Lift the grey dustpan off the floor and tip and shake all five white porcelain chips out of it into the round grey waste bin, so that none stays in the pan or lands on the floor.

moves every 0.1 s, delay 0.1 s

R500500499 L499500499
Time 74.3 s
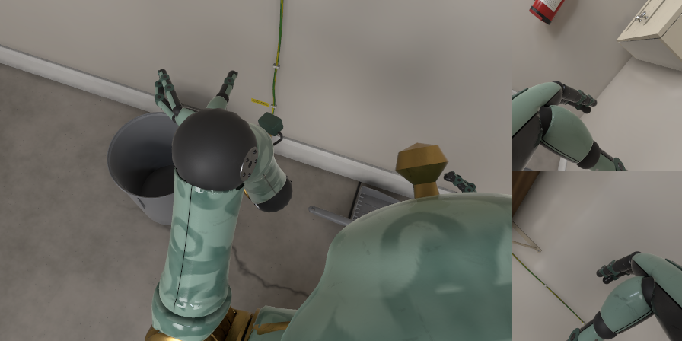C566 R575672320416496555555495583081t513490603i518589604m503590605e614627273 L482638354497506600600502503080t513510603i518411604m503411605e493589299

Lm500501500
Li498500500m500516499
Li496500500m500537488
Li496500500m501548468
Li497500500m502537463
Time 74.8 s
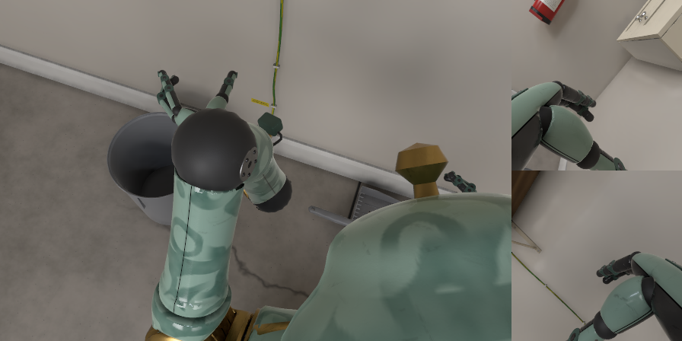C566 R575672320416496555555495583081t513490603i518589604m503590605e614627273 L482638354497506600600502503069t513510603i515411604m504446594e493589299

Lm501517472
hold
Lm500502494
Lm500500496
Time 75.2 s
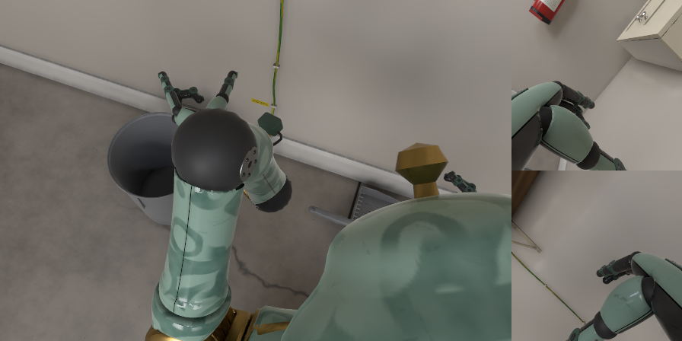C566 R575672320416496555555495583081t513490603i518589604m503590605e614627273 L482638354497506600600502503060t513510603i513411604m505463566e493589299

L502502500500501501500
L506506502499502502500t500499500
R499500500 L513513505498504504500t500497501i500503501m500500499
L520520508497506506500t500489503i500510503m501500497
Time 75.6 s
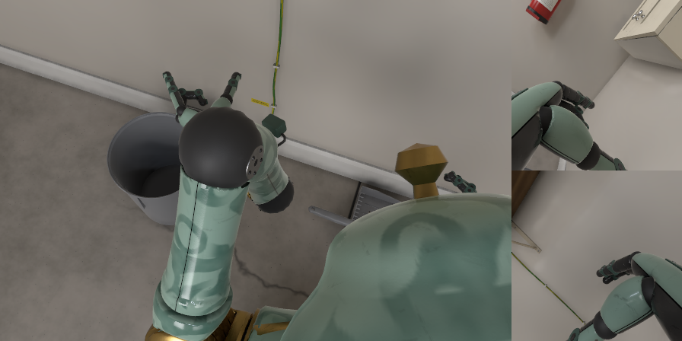C566 R575672320416496555555495583081t513490603i518589604m503590605e614627273 L484640355499507600600505501060t513510603i513411604m505463563e495590300

L526526510496508509500t500496501i500501500m500500499
L530531511495510511500t500499500i500501500
L531533510494511512500t499500500i500501500m500500501
L530532509494512513500t500494501i500506501m500500499
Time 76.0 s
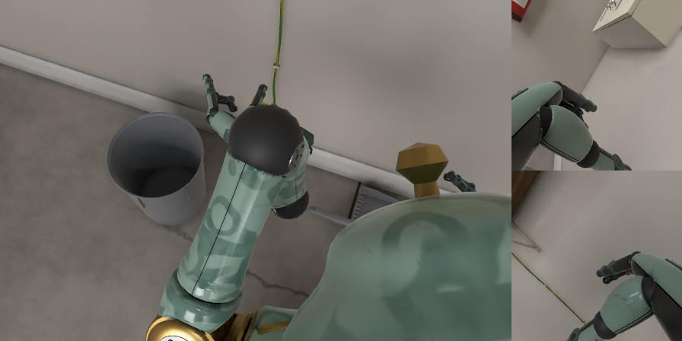C566 R575672320416496555555495583081t513490603i518589604m503590605e614627273 L498654360512515598597521485051t513505605i513419606m505463562e507603308

L528529507494512513500t500498500i500498499m500500501
L526528505493511512500t501490502i500505501m500500499
L524527504493511512500t500501499i499495498m500500501e509522506
L523526504494512512500t500500499i499496498e502521509
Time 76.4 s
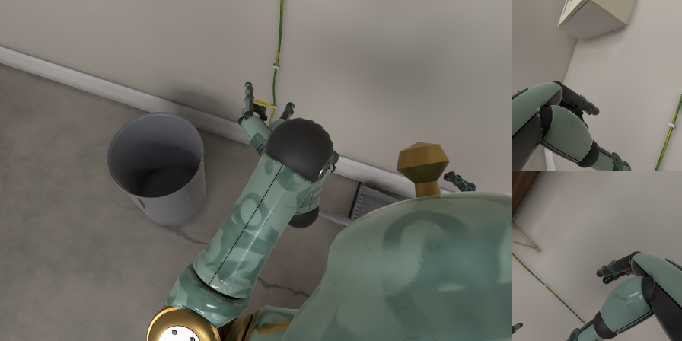C566 R575672320416496555555495583081t513490603i518589604m503590605e614627273 L511667363524528593587537467042t513498606i513424607m505463561e514613311

L521524503494512512500e502518507
L520523501494511512500t500500499i500496498e503517505
L519523500494511513500t500497499i500497498e500516506
L518522499494512513500t500496500i500497499e496514507
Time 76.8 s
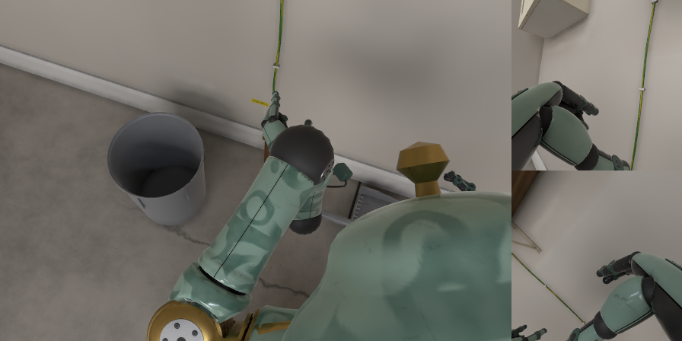C566 R575672320416496555555495583081t513490603i518589604m503590605e614627273 L520678364532541585572549450044t513499605i513423607m505463562e515621313

L517521498494512512500t500499500i500494498e499512504
L516520498494512512500t500491500i500503500m500500499e499510503
L516519498494511512500t500496500i500496498m500500501e500509502
L515519497494511512500t500496500i500503498m500500501e501508501
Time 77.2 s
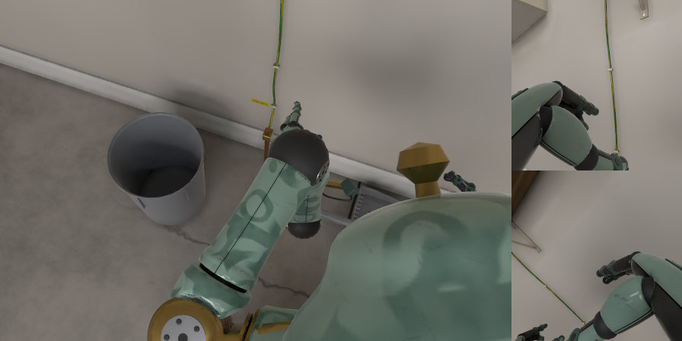C566 R575672320416496555555495583081t513490603i518589604m503590605e614627273 L528687363537555575552555435036t513493605i513426608m505463562e515626315

L515519496494512512500t500499500i500501498m500500501e499507502
L515519497494512512500t500498500e497506503
L514518497494511512500t500501500i500502499e500506501
L514518497494511513500t500490499i500505500m500500499e500506501
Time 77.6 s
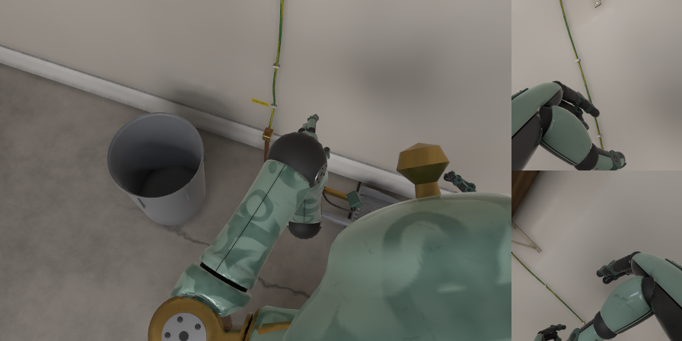C566 R575672320416496555555495583081t513490603i518589604m503590605e614627273 L534695362538566565532557424034t513492605i513427606m505463563e515628315

L515518497494511513500t500498500i500503500e500506501
L515518497494511512500t500493500i500507500e501505500
L515519497494511512500t500503500i500501499e499505501
L516519498494511512500e499506501
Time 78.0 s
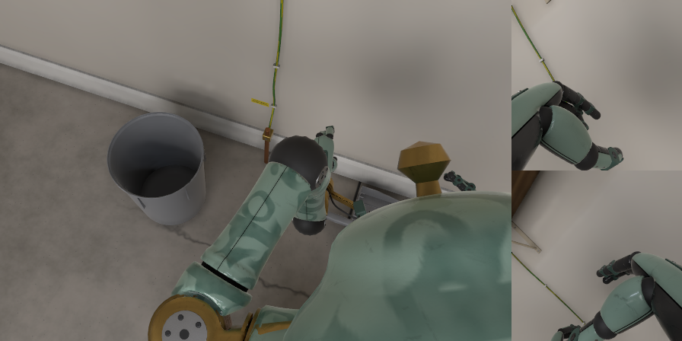C566 R575672320416496555555495583081t513490603i518589604m503590605e614627273 L542705360532580551504552415026t513487604i513433605m505463562e515631315

L517519499494512512500i500498500e501508500
L518520499494512512500e501510500
L517519500494510512500e501510500
L515516501495509510500e501510500
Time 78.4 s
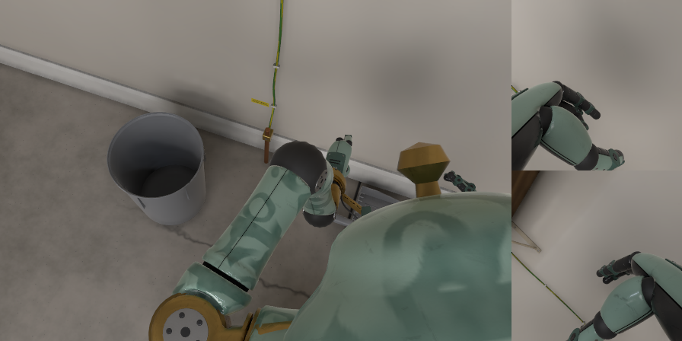C566 R575672320416496555555495583081t513490603i518589604m503590605e614627273 L549714359524589539481543412030t513490604i513431605m505463562e516635315

L512513501496507507500e499511500
L507508500497505505500e498507501
L503503500e499506501
Le499505501
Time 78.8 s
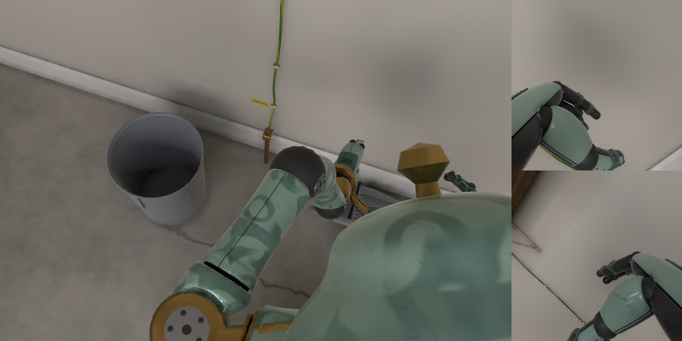C566 R575672320416496555555495583081t513490603i518589604m503590605e614627273 L553718360519592533471537412030t513490604i513431605m505463562e516637315

L499500499500500500500
L499500499
hold
R499500499 L499501500
R499503499e500504500 L499503500e500506500
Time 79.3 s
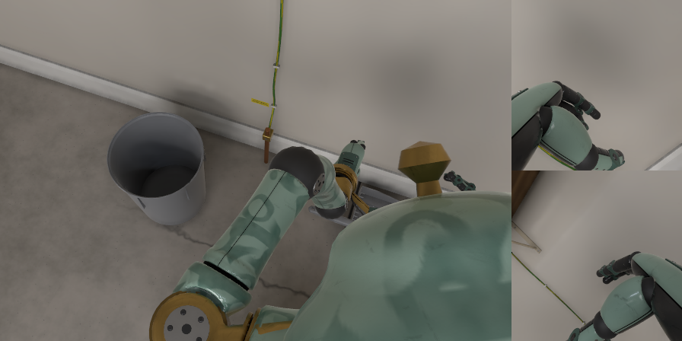C566 R575672320416496555555495583081t513490603i518589604m503590605e614628273 L553718360519593533470537412030t513490604i513431605m505463562e515638315

R499508499e500509500 L499507499e500510500
R499512500e500513500 L499512499e500514500
R499515500e499516501 L499515500e500518500
R500519499e499520501 L500519500e500521500
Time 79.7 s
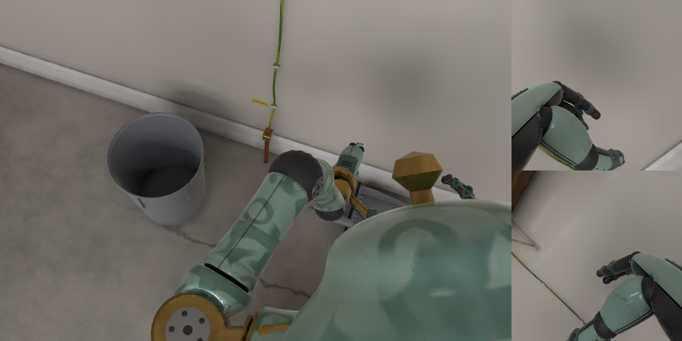C566 R575677320416496555555495583081t513490603i518589604m503590605e614633273 L553723360519593533470537412030t513490604i513431605m505463562e515643315

R500522499e500523501 L500522499e501524500
R499525500e499526502 L499525499e500527499
R499522500e499523502 L499521500e500524500
R499518499e500519500 L499518500e500521500
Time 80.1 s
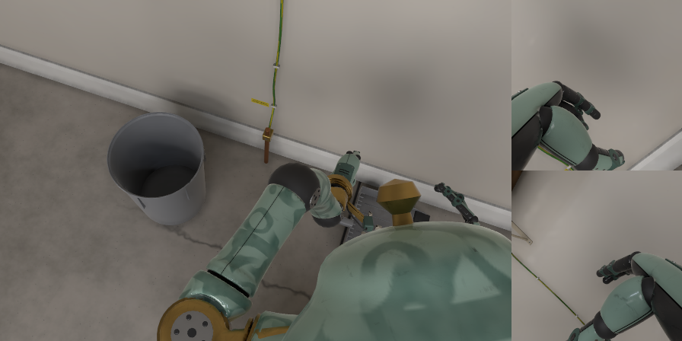C566 R575687320416495555555495583081t513490603i518589604m503590605e613643273 L553733360519593533470537412030t513490604i513431605m505463562e515653315

R499518499e500519500 L499518499e500520500
R499519499e499520501 L499519499e500522500
R499519500e499520500 L500519499e500521500
R499519500e500520500 L500519500e500521500
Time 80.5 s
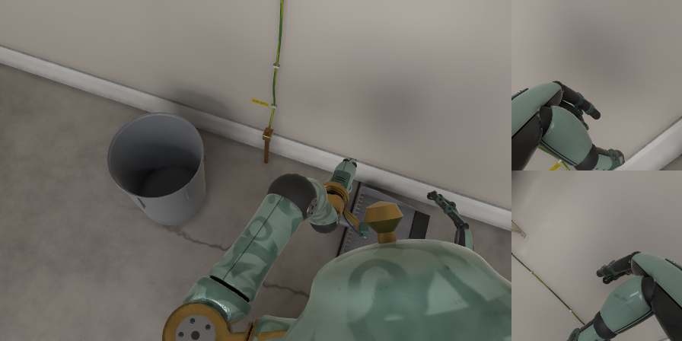C566 R575695319416495555555495583081t513490603i518589604m503590605e613651273 L553741360519593533470537412030t513490604i513431605m505463562e515662315

R499520500e500521500 L499520500e500523500
R499520499e500521500 L499520499e500522500
R500521499e500522500 L499521499e500523500
R500522500e500523501 L500521500e501523500
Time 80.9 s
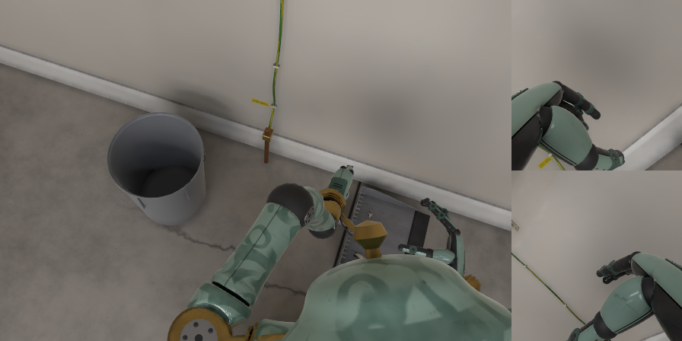C566 R575703320416496555555495583081t513490603i518589604m503590605e614658273 L553749360519593533470537412030t513490604i513431605m505463562e515668315

R499520500e499521501 L500520500e500523500
R499521499e499522501 L499521499e500523500
R499522499e500523500 L499522499e500524500
R499522500e500524500 L500522500e500525500
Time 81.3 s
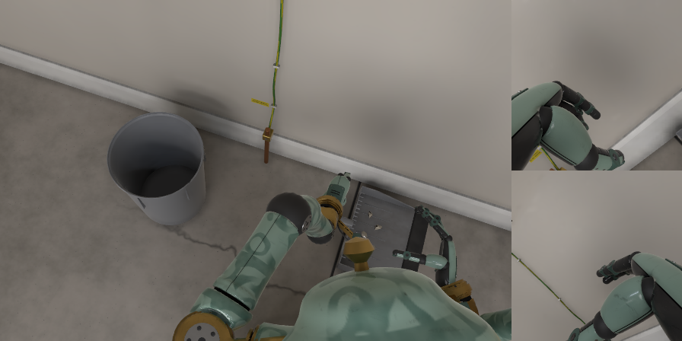C566 R575712320416495555555495583081t513490603i518589604m503590605e613667273 L553758360519593533471537412030t513490604i513431605m505463562e515678315

R499520500e500522500 L499521500e500523500
R500521499e500522501 L499521499e500523500
R500518499e499519501 L500518499e500520500
R499518500e499519501 L500518500e500520500
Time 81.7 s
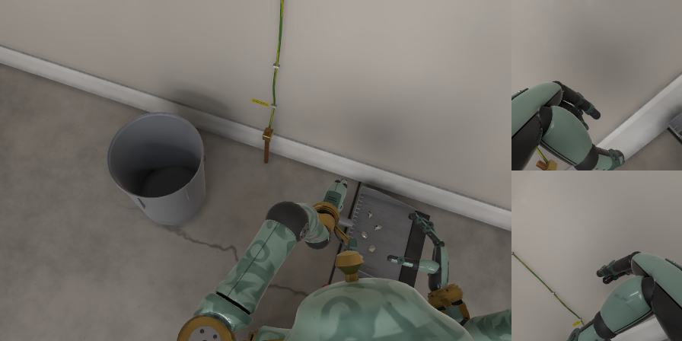C566 R575723319416495555555495583081t513490603i518589604m503590605e613679273 L553769359519593533470537412030t513490604i513431605m505463562e515689315

R499520500e500521500 L499519500e500521500
R500521500e500522500 L499520500e500522500
R500521499e500522500 L500521500e500523500
R499521499e500522500 L500521499e500524500
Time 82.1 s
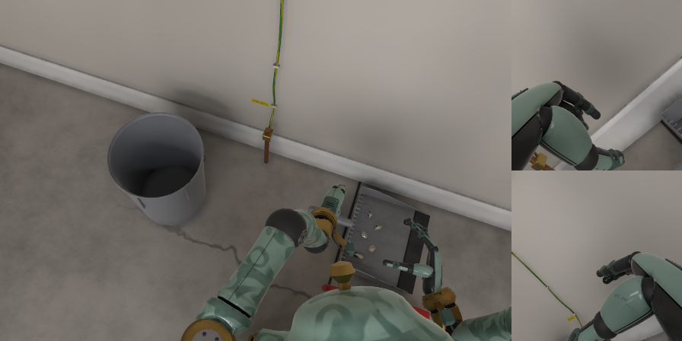C566 R575732320416495555555495583081t513490603i518589604m503590605e613688273 L553777360519593533470537412030t513490604i513431605m505463562e515698315

R499520500e500522501 L499521499e500522500
R499518500e499519501 L499518500e500520500
R500519500e499520501 L500519500e500521500
R500521500e500522500 L500521500e500523500
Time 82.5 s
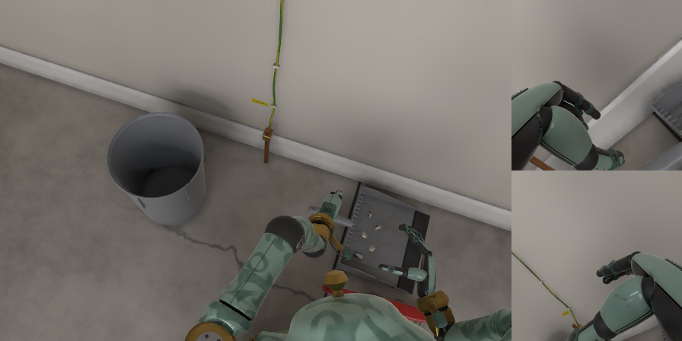C566 R575739320416495555555495583081t513490603i518589604m503590605e613694273 L553785360519593533470537412030t513490604i513431605m505463562e515705315

R499520499e500521500 L500520499e500521500
R499516499e500517499 L499516499e500518500
R500512500e500513499 L499511500e500514500
R500508500e500509500 L500508500
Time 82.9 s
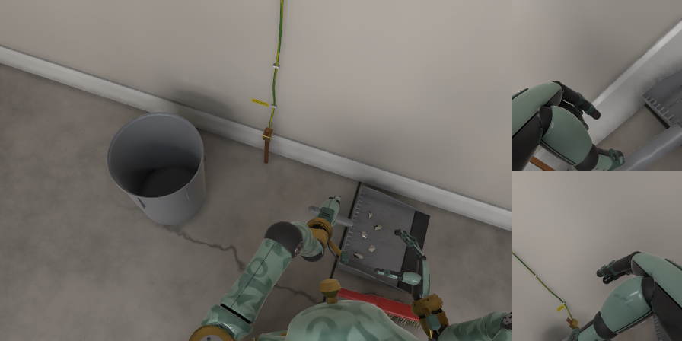C566 R575748319416495555555495583081t513490603i518589604m503590605e613703273 L553794359519593533470537412030t513490604i513431605m505463562e515713315

R500504500
hold
L499501500
hold
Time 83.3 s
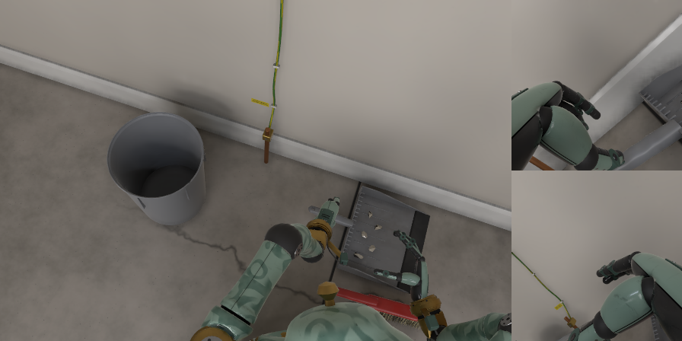C566 R575750320416495555555495583081t513490603i518589604m503590605e614705273 L553796359519593533470537412030t513490604i513431605m505463562e515715315

R499500499
hold
Lt500509500i500491500
Lt500517500i500483500
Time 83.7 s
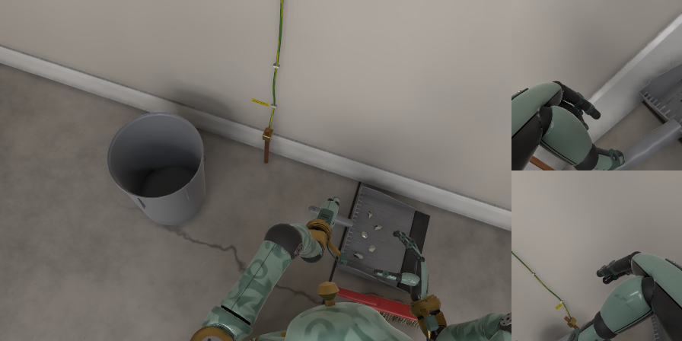C566 R575750319416496555555495583081t513490603i518589604m503590605e614705273 L553796360519593533470537412030t513490604i513431605m505463562e515715315

Lt500519499i500482498
Li500488498
hold
hold
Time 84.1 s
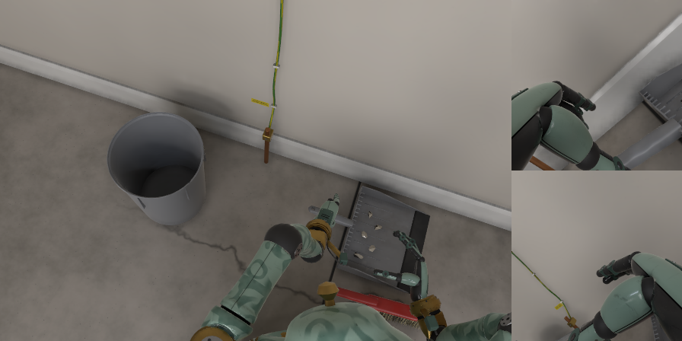C566 R575750319416496555555495583081t513490603i518589604m503590605e614705273 L553796360519593533470537412058t513509604i513414605m505463562e515715315

hold
hold
L501501498
L504503496499501501500
L508508494498501503500
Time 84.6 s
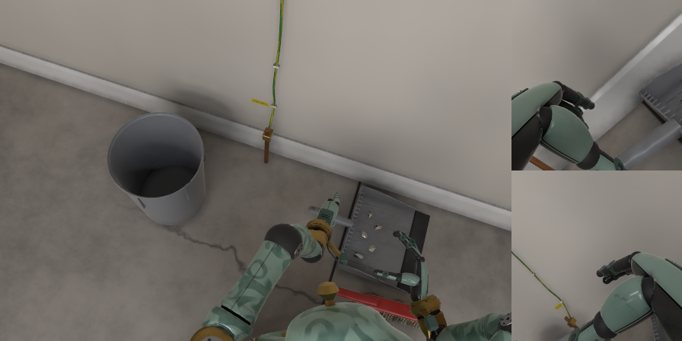C566 R575750319416496555555495583081t513490603i518589604m503590605e614705273 L553796359519593533470537412060t513510603i513412604m505463562e516716315

L511514491498500504500e503514496
L513519490498500504500e502523496
L512522492497501504500e503526494
L510523494498501503500e501527492
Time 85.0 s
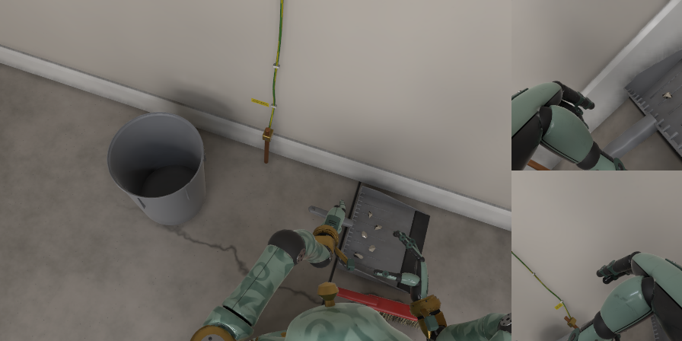C566 R575750319416496555555495583081t513490603i518589604m503590605e614705273 L558802356514594530468533411060t513510603i513412604m505463562e517721314

L507524497499500502500e497532492
L504522500e496531491
L501519503
L501513503
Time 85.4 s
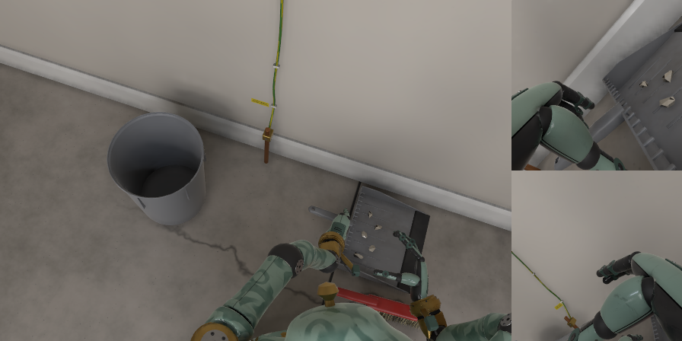C566 R575750319416496555555495583081t513490603i518589604m503590605e614705273 L561813355511596528466530411060t513510603i513412604m505463562e517736309

L500508502
L499503500
L499501496
L497500493
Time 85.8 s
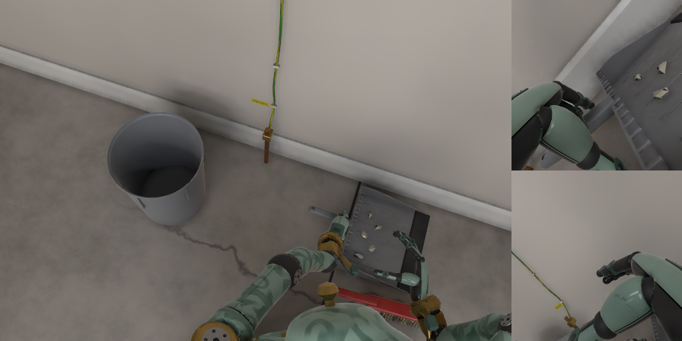C566 R575750319416496555555495583081t513490603i518589604m503590605e614705273 L561816355511595528466530411060t513510603i513412604m505463562e517739307

L496500490
L496499490
L497499492
L498500495
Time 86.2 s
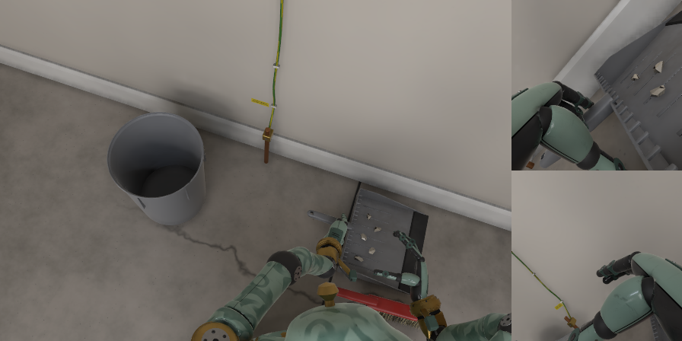C566 R575750319416496555555495583081t513490603i518589604m503590605e614705273 L560816352511595528466530411060t513510603i513411604m505463562e517737309

L498500497
hold
hold
L500500500
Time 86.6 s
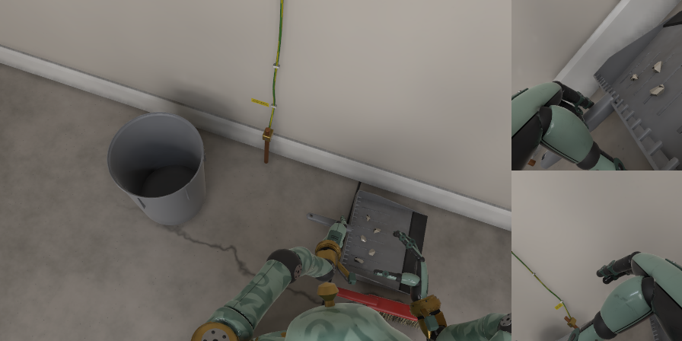C566 R575750319416496555555495583081t513490603i518589604m503590605e614705273 L560816351511595528466530411060t513510603i513411604m505463562e517736309

L502500502
L503500504501499499500
L505499506502497498500
L507499507503496497500
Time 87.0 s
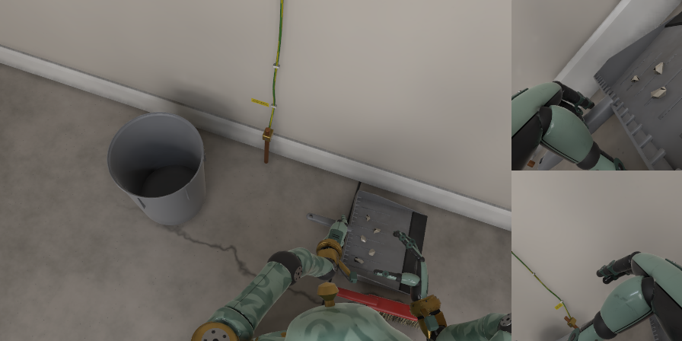C566 R575750319416496555555495583081t513490603i518589604m503590605e614705273 L561817352511595529468531411060t513510603i513411604m505463562e517737308

L507500508503497497500
L506500508502498498500t500497501i500504501
L504502506501499499500t500489501i500512501m500500501
L501504503501499499500i500512501
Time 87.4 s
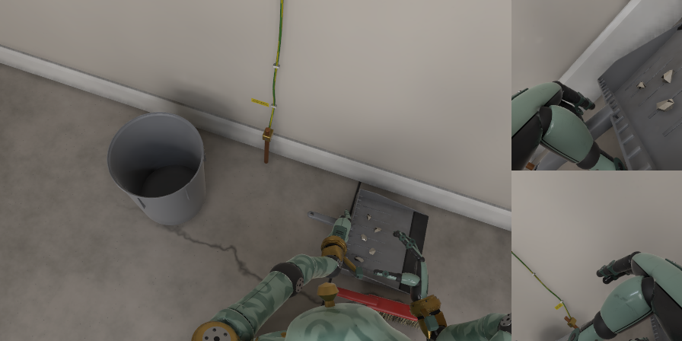C566 R575750319416496555555495583081t513490603i518589604m503590605e614705273 L564816356513594532473535410057t513509604i513415605m505463561e518743303

Lt500487500i500510500
Lt500490500i500509500
Lt500489500i500511500
Lt500498500i500500499
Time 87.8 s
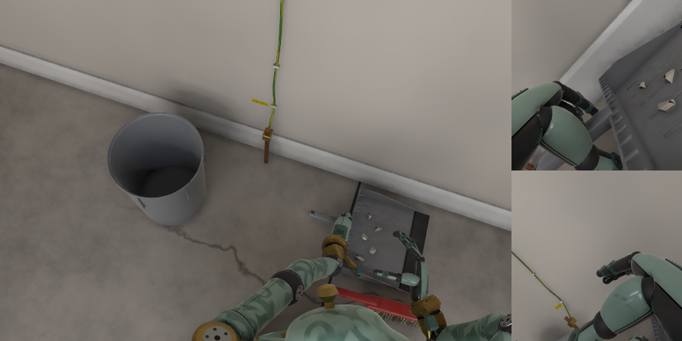C566 R575750319416495555555495583081t513490603i518589604m503590605e613705273 L564817356513593533474536410033t513493605i513431606m505463560e518746300

Lt500491499i500506499m500500502
Lt501479497i502517497m500500499
Lt502469492i503529493m500500498
Lt502470491i503528491m500500498
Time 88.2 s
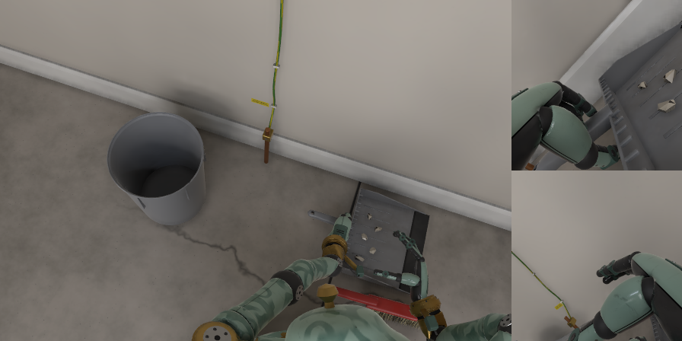C566 R575750319416496555555495583081t513490603i518589604m503590605e614705273 L564817357513593533473536410008t514474602i514444604m505463557e518746300

Lt499511502i499492502m500499504
Lt499515503i499488502
Lt500498500i501504500m500500506
Lt502479494i503522493m500501502
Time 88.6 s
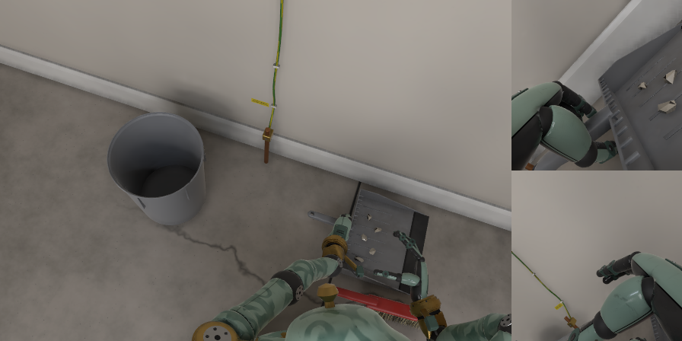C566 R575750319416495555555495583081t513490603i518589604m503590605e614705273 L564817356513593533473536410019t513482604i513438605m505463558e518746300

Lt503467488i504532488m500500499
Lt503476490m500500498
Lt503476490i504526489m500500498
Lm500500498
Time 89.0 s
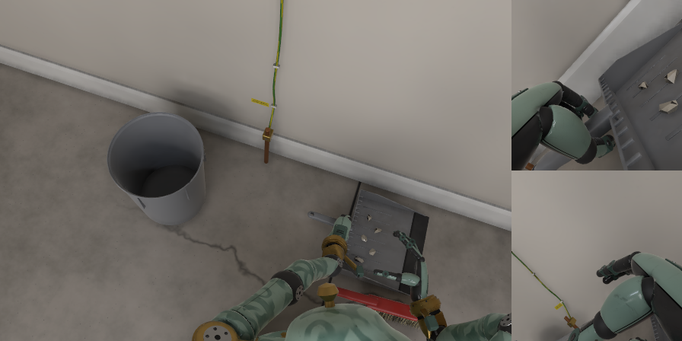C566 R575750319416496555555495583081t513490603i518589604m503590605e614705273 L564817356513593533474536410005t513473603i515447604m505462555e518747300

L499500498t503475489i503524489m500500498
L499498499500500498500
L499494500500499496500
L499489500500499493500
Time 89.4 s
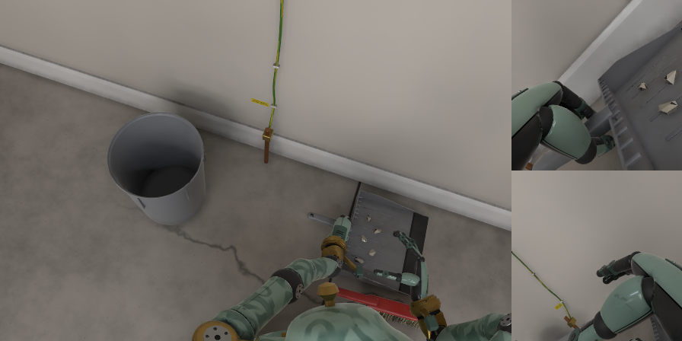C566 R575750320416496555555495583081t513490603i518589604m503590605e614705273 L564817356516593533475537410004t513472603i513448604m505462553e518745302

L498487499499498491500
L498486500499498490500
L498486500500498490500
L498486500500498491500i504520490m500501501
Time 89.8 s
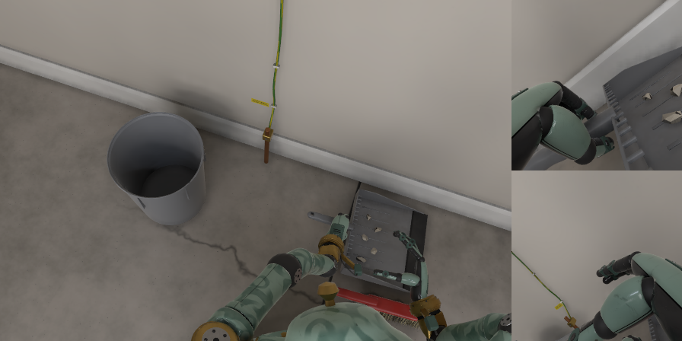C566 R575750319416495555555495583081t513490603i518589604m503590605e614705273 L564812356526591533481539410005t511474603i513451604m505461551e517739307

L499488500500499492500
L500491499500499494500
L500495499500500496500
hold
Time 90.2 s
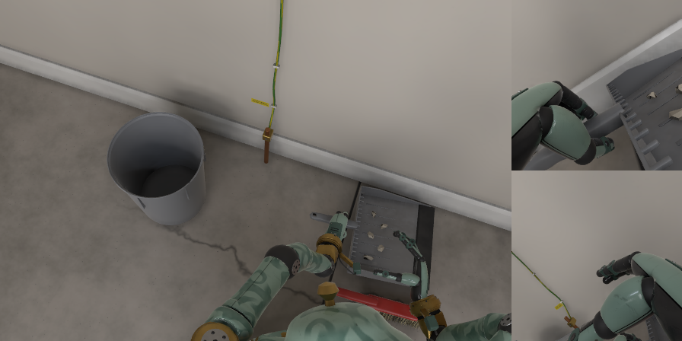C566 R575750319416495555555495583081t513490603i518589604m503590605e614705273 L564807356534588534486541410005t511474603i513451603m506461550e515735311

L499499500499500498500t507474488i504519491
hold
hold
L497496500
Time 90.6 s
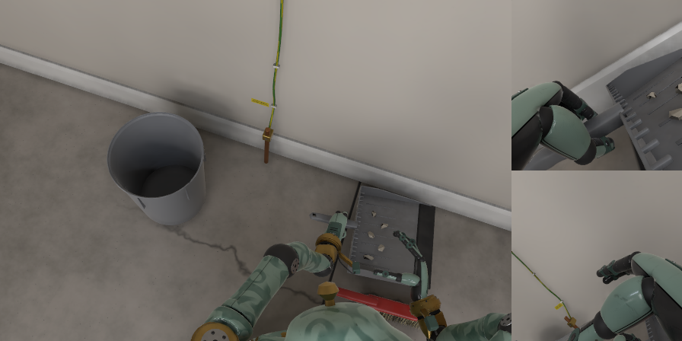C566 R575750319416496555555495583081t513490603i518589604m503590605e614705273 L564807356535588534487540409005t511474603i513451603m506461550e515734311

L492492500500499499500
L486487501
L479482502500498500500
L472475502500497500500
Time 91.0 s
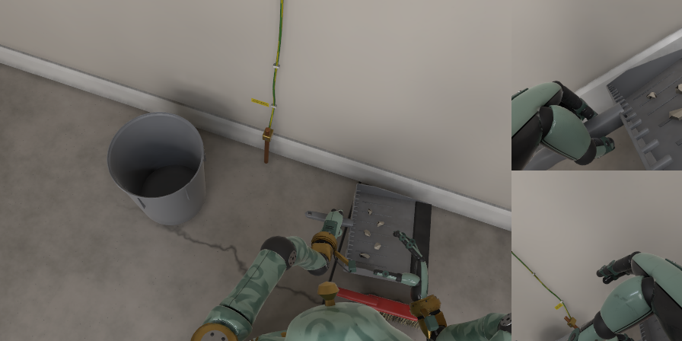C566 R575750319416495555555495583081t513490603i518589604m503590605e614705273 L558802357534588534488540409005t511474603i513451603m506462550e512727315

L466470502500497500500t507473488i504518492
L463468503500498501500
L462468503500498501500
L462467502501497501500
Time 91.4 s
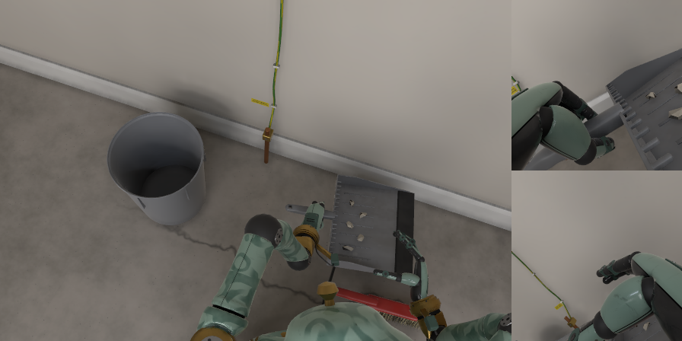C566 R575750319416495555555495583081t513490603i518589604m503590605e614705273 L542789358530588536490540409005t512474603i513451604m506462550e503711321

L461467502
L460468502500498501500
L460468502500498501500
L460469502
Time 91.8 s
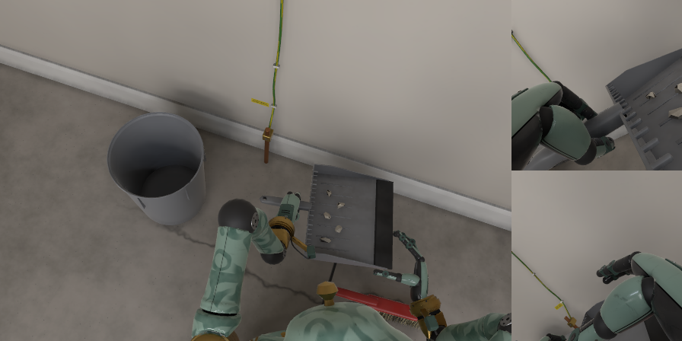C566 R575750319416495555555495583081t513490603i518589604m503590605e614705273 L525775359527589537492541409005t512474603i513451604m506462550e491696321

L460469501501498499500
R500500500 L459469501
L459470501
L458471500500499500500
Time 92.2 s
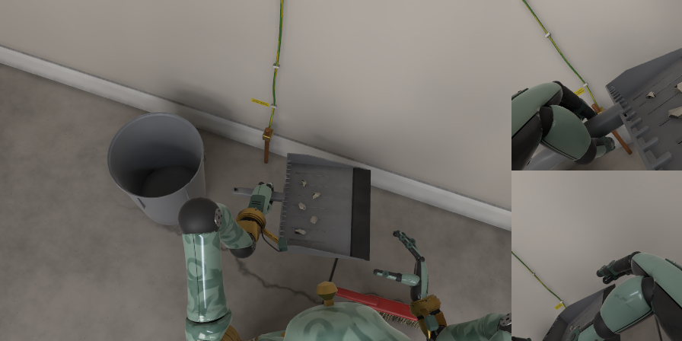C566 R575750320416496555555495583081t513490603i518589604m503590605e614705273 L510764359527588539494542409005t512474603i513451604m506462550e479687317

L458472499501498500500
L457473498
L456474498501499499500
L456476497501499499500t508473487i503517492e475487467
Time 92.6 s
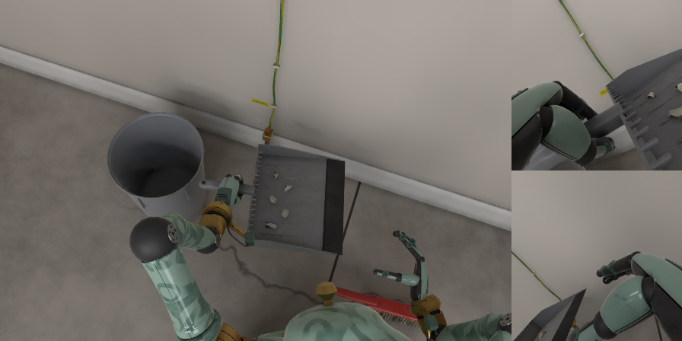C566 R575750320416496555555495583081t513490603i518589604m503590605e614705273 L489750359527588540495543410005t512474603i513451604m506462550e459675301

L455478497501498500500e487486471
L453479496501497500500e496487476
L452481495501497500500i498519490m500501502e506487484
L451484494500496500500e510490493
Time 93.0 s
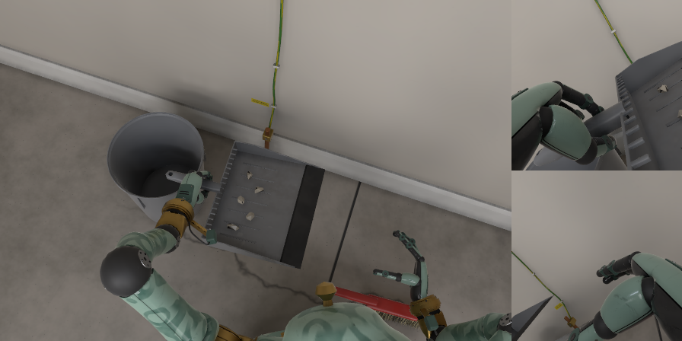C566 R575750320416496555555495583081t513490603i518589604m503590605e614705273 L469742357526587542498544410005t513474603i520452604m505461551e456669290

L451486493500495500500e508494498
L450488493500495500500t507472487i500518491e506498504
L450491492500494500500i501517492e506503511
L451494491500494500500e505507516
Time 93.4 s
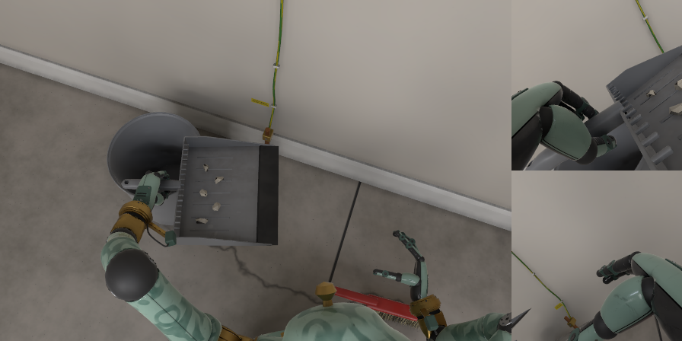C566 R575750320416496555555495583081t513490603i518589604m503590605e614705273 L451738355523587544503544410005t514474603i516451604m506462550e458667290

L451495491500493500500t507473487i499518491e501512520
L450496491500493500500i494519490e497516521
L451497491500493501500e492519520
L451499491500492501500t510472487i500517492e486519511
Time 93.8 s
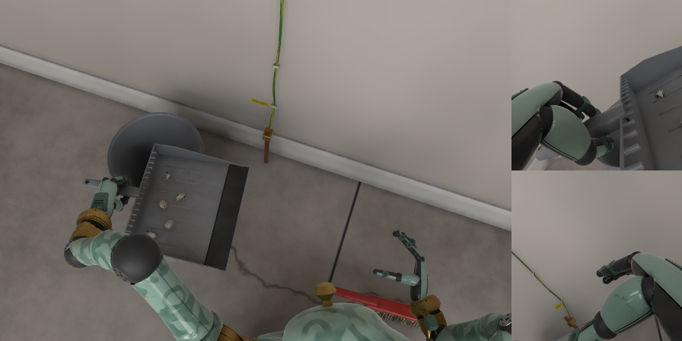C566 R575750320416496555555495583081t513490603i518589604m503590605e614705273 L426737350518587546513544411005t514474603i513451604m506462550e457674299

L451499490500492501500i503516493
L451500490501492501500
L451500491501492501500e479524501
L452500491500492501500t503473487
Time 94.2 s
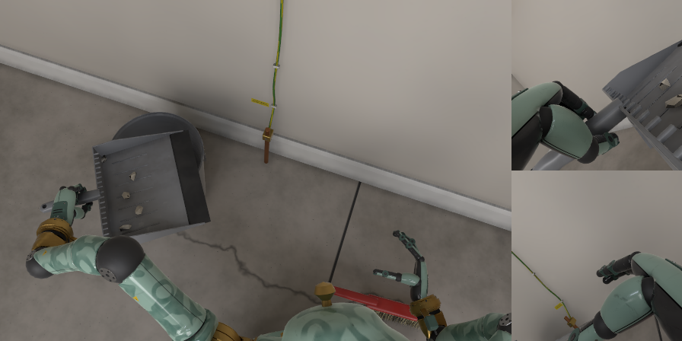C566 R575750320416496555555495583081t513490603i518589604m503590605e614705273 L407737347513587547522544413004t518473603i513451604m506462550e450680299

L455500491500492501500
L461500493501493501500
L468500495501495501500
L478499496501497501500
